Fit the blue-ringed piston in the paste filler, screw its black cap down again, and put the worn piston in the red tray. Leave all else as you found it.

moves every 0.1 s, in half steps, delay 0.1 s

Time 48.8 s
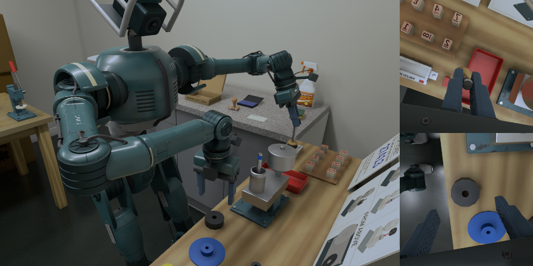C526 R513623400502600501590499456076e453567353 L586594463535592481453500412011e562562546

R498516500497486504500
hold
hold
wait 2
R502508500500494500500
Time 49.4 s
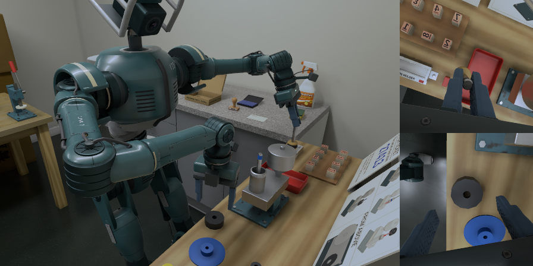C526 R513626400499600500593500464079e454568354 L586594463535592481452500412011e562562546

R502520500500488500497
R500536502500482498500
R500544500500482498495
R500550500500486498500
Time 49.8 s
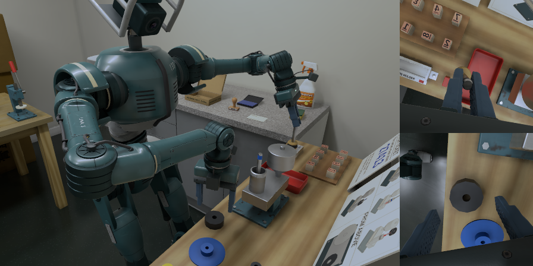C526 R513630400500600500596500471076e454570354 L586594463535592481453500412011e562562546

R500550500500494500496
R500542502500498500500
R500530500
R500516500
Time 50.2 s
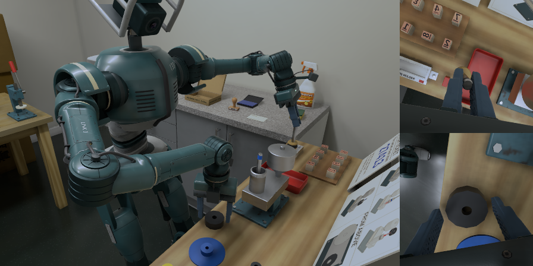C526 R513641400500600500597500478067e454576355 L586594463535592481453500412011e562562546

R500508500500502500460
R500504500500500500460
R500502500500500500460
R500500500500500500490
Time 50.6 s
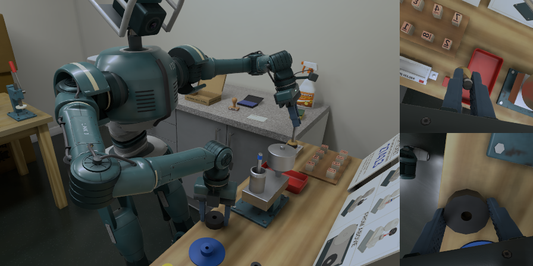C526 R513642400500600500597500477055e454576355 L586594463535592481453500412011e562562546

R500500500500500500490
R500500500500500500490
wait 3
R500476500
R500448500
R500418500500496500500
